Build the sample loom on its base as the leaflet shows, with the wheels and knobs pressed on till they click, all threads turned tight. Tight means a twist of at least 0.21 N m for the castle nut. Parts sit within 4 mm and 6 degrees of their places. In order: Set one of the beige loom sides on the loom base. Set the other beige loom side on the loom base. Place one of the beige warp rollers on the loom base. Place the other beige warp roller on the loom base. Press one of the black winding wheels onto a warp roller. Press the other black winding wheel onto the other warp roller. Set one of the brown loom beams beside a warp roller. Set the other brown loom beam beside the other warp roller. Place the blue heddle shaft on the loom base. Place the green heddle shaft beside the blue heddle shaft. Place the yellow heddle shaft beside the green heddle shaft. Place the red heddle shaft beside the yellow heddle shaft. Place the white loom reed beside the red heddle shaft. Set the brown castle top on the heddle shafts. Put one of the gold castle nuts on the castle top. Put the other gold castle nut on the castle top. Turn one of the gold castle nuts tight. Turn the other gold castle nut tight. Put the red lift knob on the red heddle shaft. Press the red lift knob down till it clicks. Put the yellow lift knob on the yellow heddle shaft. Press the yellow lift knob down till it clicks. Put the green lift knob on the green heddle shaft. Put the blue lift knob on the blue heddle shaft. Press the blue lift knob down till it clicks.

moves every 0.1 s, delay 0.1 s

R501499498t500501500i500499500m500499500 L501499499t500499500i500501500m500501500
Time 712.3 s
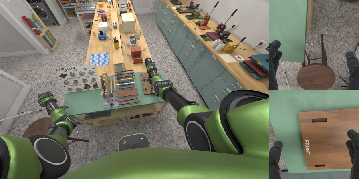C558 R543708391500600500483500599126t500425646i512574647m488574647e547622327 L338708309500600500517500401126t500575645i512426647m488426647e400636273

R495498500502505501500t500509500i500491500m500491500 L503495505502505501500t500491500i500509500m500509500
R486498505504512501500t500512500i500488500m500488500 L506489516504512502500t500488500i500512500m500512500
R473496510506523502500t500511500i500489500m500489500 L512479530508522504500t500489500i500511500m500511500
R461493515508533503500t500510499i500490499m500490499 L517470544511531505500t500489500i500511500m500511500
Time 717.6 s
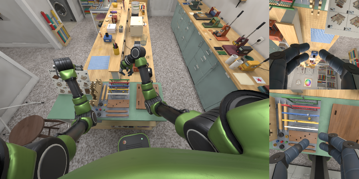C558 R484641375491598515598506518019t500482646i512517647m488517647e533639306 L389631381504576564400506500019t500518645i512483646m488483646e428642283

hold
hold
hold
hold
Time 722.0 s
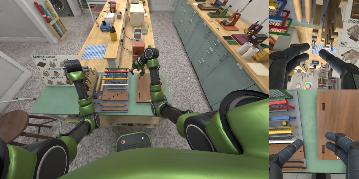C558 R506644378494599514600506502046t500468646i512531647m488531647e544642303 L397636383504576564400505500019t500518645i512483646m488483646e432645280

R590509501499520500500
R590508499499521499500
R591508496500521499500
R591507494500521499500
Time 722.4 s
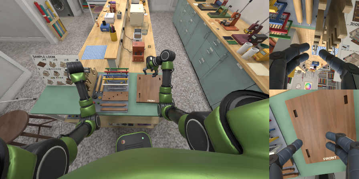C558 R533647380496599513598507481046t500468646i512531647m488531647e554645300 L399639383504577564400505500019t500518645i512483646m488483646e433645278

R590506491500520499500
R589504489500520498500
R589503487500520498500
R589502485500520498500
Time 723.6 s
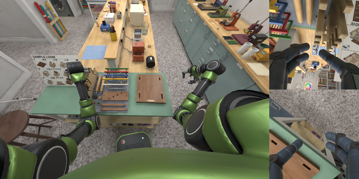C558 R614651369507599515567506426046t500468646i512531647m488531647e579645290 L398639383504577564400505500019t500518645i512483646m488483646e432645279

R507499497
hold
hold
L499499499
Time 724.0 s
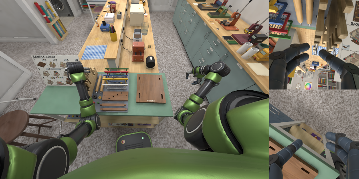C558 R619651367509598515564506424046t500468646i512531647m488531647e581645289 L399639383504577564400505500019t500518645i512483646m488483646e433645279

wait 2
R498499499 L498500499
R497499499
L498499499
L498499499
hold
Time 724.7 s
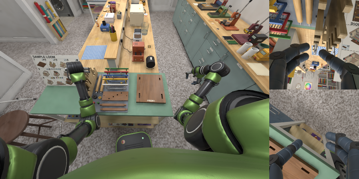C558 R618651368509598515564506424046t500468646i512531647m488531647e580645289 L398639383504577564400505500019t500518645i512483646m488483646e432645279

hold
hold
L500507495
L500514492
L500521492
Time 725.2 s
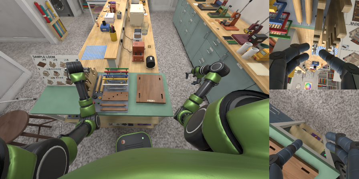C558 R618651368509598515564506424046t500468646i512531647m488531647e580645289 L398640383504577564400505500019t500518645i512483646m488483646e432645279

L500521494
L500516497
hold
hold
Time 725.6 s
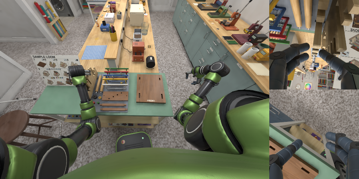C558 R618651368509598515564506424046t500468646i512531647m488531647e580645290 L398646381504577564400505500019t500518645i512483646m488483646e433647274

Lt500497500i500504500m500504500
Lt500496500
Lt500496500i500505500m500505500
Lt500496500i500505500m500505500
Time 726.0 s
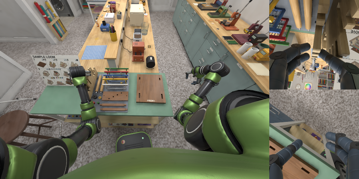C558 R618651368509598515564506424046t500468646i512531647m488531647e580645289 L398647381504577564400505500014t500516645i512485646m488485646e434648274

Lt500496500i500505500m500505500
Lt500501500i500505500m500500499
Lt500494497i500504498m500505498
Lt500482491i500513494m500514494
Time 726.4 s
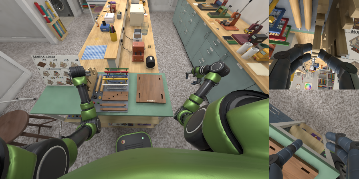C558 R618651368509598515564506424046t500468646i512531647m488531647e580645290 L398647381504577564400505500009t500515646i512489647m488488647e434648274

Lt500471483i500521489m500522490
Lt500470481i500523487m500524488
L499499498t500471482
hold
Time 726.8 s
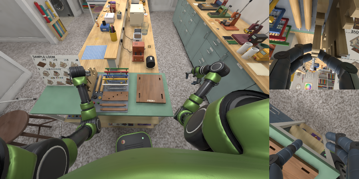C558 R618651367509598515564506424046t500468646i512531647m488531647e580645289 L398647381505577564400505501004t500511644i512491646m488490646e434648274

Lt500472483
hold
hold
hold
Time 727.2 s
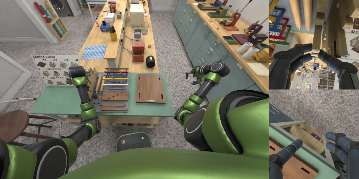C558 R618651367509598515564506424046t500468646i512531647m488531647e580645289 L398647381505576564400505501004t500511644i512491646m488490646e434648274

L499486498
L499473498
L499460499
L500454499
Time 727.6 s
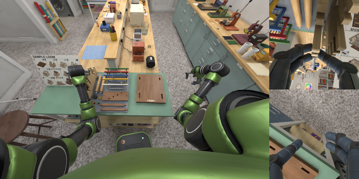C558 R618651367509598515564506424046t500468646i512531647m488531647e581645289 L398643381505576564400505501004t500511644i512491646m488490646e433647275

L502452499500499500500
L506451499500499500500
L523453502501498499500
L542456505501497498500
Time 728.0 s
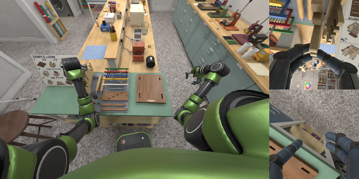C558 R618651367509598515564506424046t500468646i512531647m488531647e581645289 L399629381504576564400505500004t500511643i512490646m488490646e432643282

L562459509501497496500
L574462511502498495500
L581465511503499495500t500473485i500524487m500523488
L584469510504499495500
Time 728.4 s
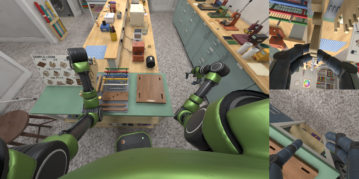C558 R618651367509598515564506424046t500468646i512531647m488531647e581645289 L414618384504575565400508497004t500511643i512490646m488490646e437639290

L586472509504500496500
L587476508504501496500
L588481507504502497500
L588487505503503498500
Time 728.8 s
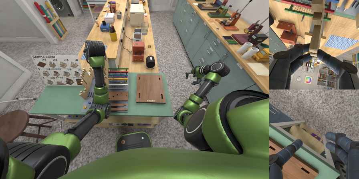C558 R618651367509598515564506424046t500468646i512531647m488531647e580645289 L443609388507572569401513497004t500511643i512490646m488490646e449634296

L589496503501503500500
L589504501499504502500
L589512499498504503500
L588516497498504504500
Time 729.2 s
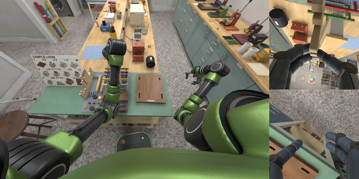C558 R618651367509598515564506424046t500468646i512531647m488531647e580645289 L470608390509572569401513500004t500511643i512490646m488490646e463631297

L588520494498504505500
L587522492497504505500
L587524490497504504500
L586524489498503503500
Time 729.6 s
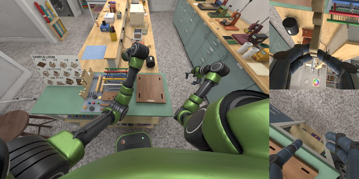C558 R618651367509598515564506424046t500468646i512531647m488531647e580645289 L497615389508574567400508504004t500511643i512490646m488490646e476629294

L586525487498503503500
L585525485
L585524483
L585525481499501500500
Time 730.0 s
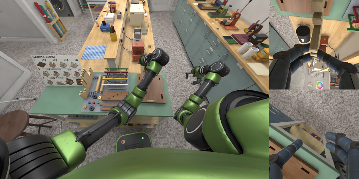C558 R618651367509598515564506424046t500468646i512531647m488531647e580645289 L524623386507576565400504506004t500511643i512490646m488490646e488624291

L584525480499501500500
L582526479t500474485i500525486
L576527479499502499500
L567527480
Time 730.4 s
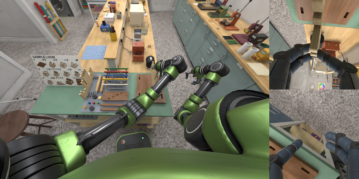C558 R618651367509598515564506424046t500468646i512531647m488531647e580645289 L549631380507576564400504507004t500511643i512490646m488490646e500616288

L548528485500501499500
L530527490
L514520494
hold
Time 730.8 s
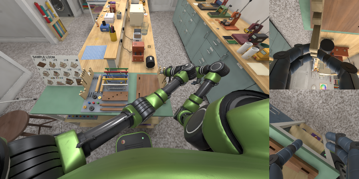C558 R617651368509598515564506424046t500468646i512531647m488531647e579645289 L564640377508576564400504507004t500511643i512490646m488490646e509607287

hold
hold
hold
hold
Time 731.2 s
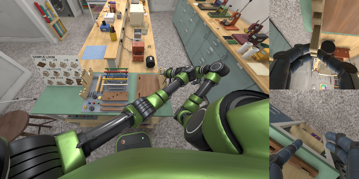C558 R618651367509598515564506424046t500468646i512531647m488531647e579645289 L566642376508576564400505508004t500511643i512490646m488490646e510606286

L498498498499502499500
L498498498499503497500
L497498498498505496500
L497498498499505496500
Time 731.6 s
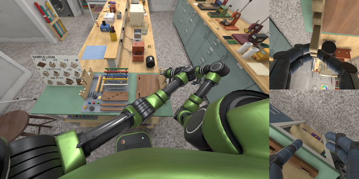C558 R617651367509598515564506424046t500468646i512531647m488531647e579645289 L566642376510577564401506509004t500511643i512490646m488490646e509607286

L497498498499504497500
hold
L499498498
Lt500474486m500524487
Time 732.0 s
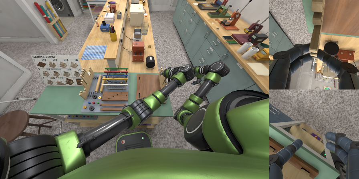C558 R618651367509598515564506424046t500468646i512531647m488531647e580645289 L566642376516577562401509513004t500511643i512490646m488490646e507611286

hold
hold
L498498498501500499500
hold
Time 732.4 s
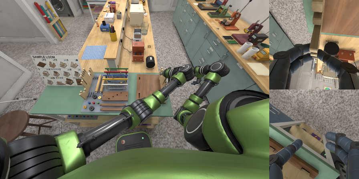C558 R618651367509598515564506424046t500468646i512531647m488531647e579645289 L566642376516577562401509513004t500511644i512490646m488490646e507611286

L498500498
L498503499500500499500
L499505499
L499506499
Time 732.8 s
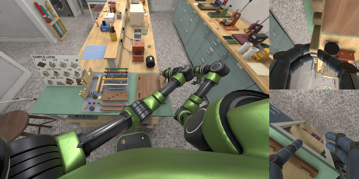C558 R618651367509598515564506424046t500468646i512531647m488531647e579645289 L565643376517576562401510513004t500511644i512490646m488490646e506612285

L499504498
hold
hold
hold
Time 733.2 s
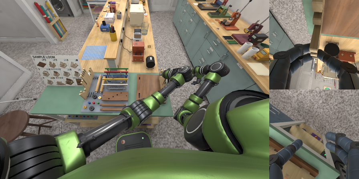C558 R618651368509598515564506424046t500468646i512531647m488531647e579645289 L565645376517576562401511513004t500511644i512490646m488490646e506612285

Lt500475486i500526485
hold
L499499499
L499503499
L499508499
hold
L498505498
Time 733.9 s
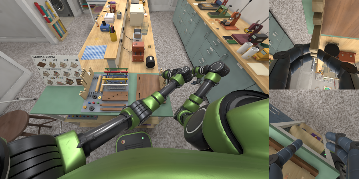C558 R618651367509598515564506424046t500468646i512531647m488531647e579645289 L565646376517576562401511513004t500511644i512490646m488490646e506613285

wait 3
Lt500481491i500520490m500519491
Lt500493497i500507497m500507497
Lt500501500i500499500m500499500
Lt500502500i500498500m500498500
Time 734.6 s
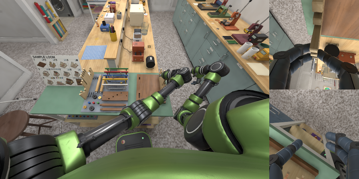C558 R618651368509598515564506424046t500468646i512531647m488531647e579645290 L565647376517576562401511513006t500512644i512489646m488489646e506613285

L499500499t500503500i500497500m500497500
Lt500504500i500497500m500496500
Lt500506501i500494500m500494500
hold
hold
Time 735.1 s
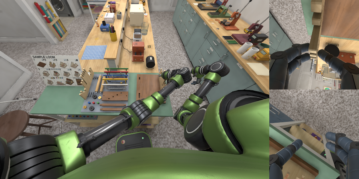C558 R618651368509598515564506424046t500468646i512531647m488531647e579645289 L565647376517576562401511513015t500517644i512485646m488485646e506613285

Lt500501501
hold
hold
L499485498501501499500t500498499i500501500m500501500
L495471498t500492497i500506498m500505498
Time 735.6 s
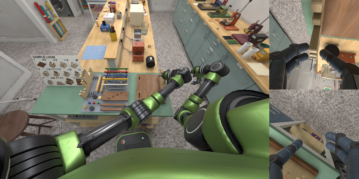C558 R618651368509598515564506424046t500468646i512531647m488531647e579645289 L565647376517576562401511514021t500520646i512481646m488481646e506613285

L480459499500501499500t500497499i500502500m500501500
L461456502t500493498i500505499m500505499
L440464505499500500500t500504502i500498501m500498501
L425474508498499501500
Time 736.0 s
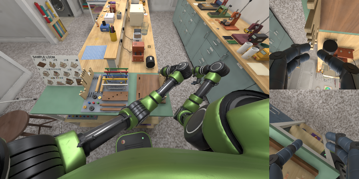C558 R617651368508598515564506424046t500468646i512531647m488531647e579645289 L559636376518576562402512515011t500514643i512485646m488485645e503615286

L416485509498498502500
L412492510498497502500m500499501
L411496509498496502500
L410498508498496502500
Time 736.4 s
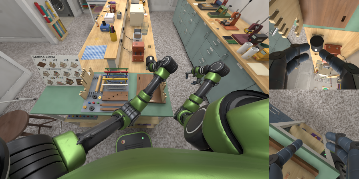C558 R618651368509598515564506424046t500468646i512531647m488531647e580645289 L535631380516578561401511513019t500519646i512483646m488482646e493625287

L409499507498496502500
L409500506499496502500
L409501505499496501500
L409501504499496501500
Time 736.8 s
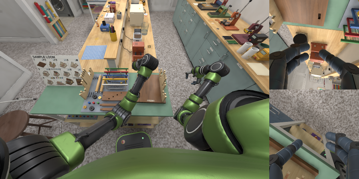C558 R618651368508598515564506424046t500468646i512531647m488531647e580645289 L508631382513579560401510509019t500519646i512483646m488482647e479632287

L409501502498496501500
L409500501
L409500500499497501500
L409501499500497501500
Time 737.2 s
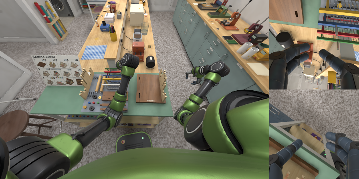C558 R618651368509598515564506424046t500468646i512531647m488531647e580645289 L480632383511580559401509505019t500519646i512483646m488482647e467638287

L409501498500497501500
L409501497500497501500
L409500497500497501500
L409501496501497501500
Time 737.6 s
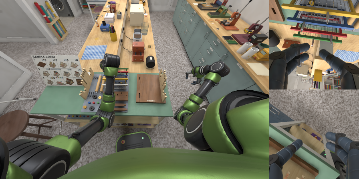C558 R618651368509598515564506424046t500468646i512531647m488531647e580645289 L453632383508581559400509503019t500519646i512483646m488483647e455641286

L409501495
L409501493502498502500
L409501492502498502500
L410501491503498502500
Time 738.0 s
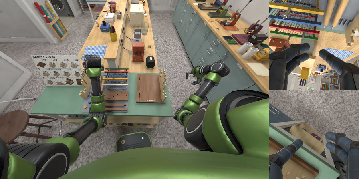C558 R618651368509598515564506424046t500468646i512531647m488531647e580645289 L425633382506580560400508501019t500519646i512483646m488483647e443643284

L411501490503498502500
L415502490504499502500
L427504491504500502500
L443507492504501501500
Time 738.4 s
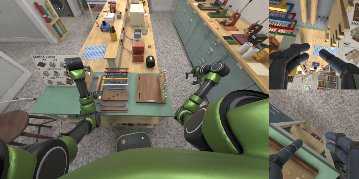C558 R618651368509598515564506424046t500468646i512531647m488531647e580645289 L399633380504578562400506500019t500519646i512483646m488483647e433644282

L464514494
L481520496
L492518498
hold
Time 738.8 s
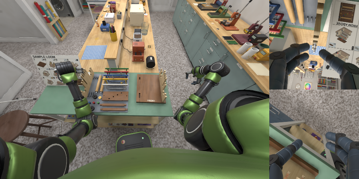C558 R618651368509598515564506424046t500468646i512531647m488531647e581645289 L388638379505577564400506501019t500519646i512483646m488483647e428644279

L499504499
hold
hold
hold
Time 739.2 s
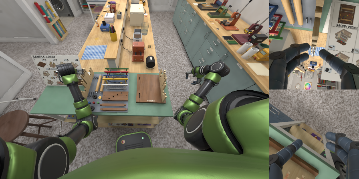C558 R618651368509598515564506424046t500468646i512531647m488531647e580645289 L387639379504577564400505501019t500519646i512483646m488483647e428645277

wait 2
L500509498
L501519498
L501526498
L500527499
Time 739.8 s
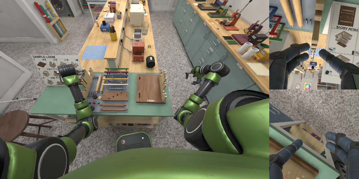C558 R618651368509598515564506424046t500468646i512531647m488531647e580645289 L387643379504577564400505501019t500519646i512483646m488483647e429646276

L500527499
L500527499
L500526498
L500524498
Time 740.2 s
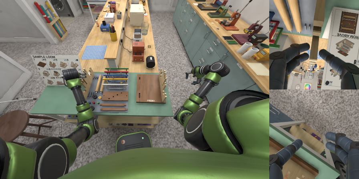C558 R618651368509598515564506424046t500468646i512531647m488531647e580645289 L387651379504577564400505501019t500519646i512483646m488483647e430648272

L499517498
L499510499
hold
Lt500496500i500503500m500505500
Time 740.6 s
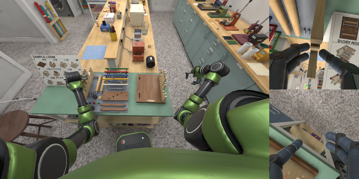C558 R618651368509598515564506424046t500468646i512531647m488531647e580645290 L387656379504577564400505501019t500519646i512483646m488483647e431649270

Lt500495500i500504500
Lt500495500i500504500m500506500
Lt500495500i500504500m500506500
Lt500499500i500504501m500501500
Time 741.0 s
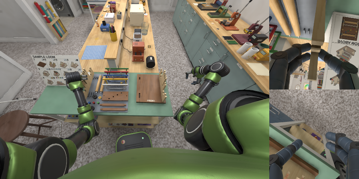C558 R618651368509598515564506424046t500468646i512531647m488531647e580645289 L387657379504577564400505501011t500514646i512486646m488487647e431649270

Li500504500
Lt500493497i500504498m500507497
Lt500480491i500512494m500516493
Lt500470483i500521489m500524488
Lt500468480i500524487m500527486
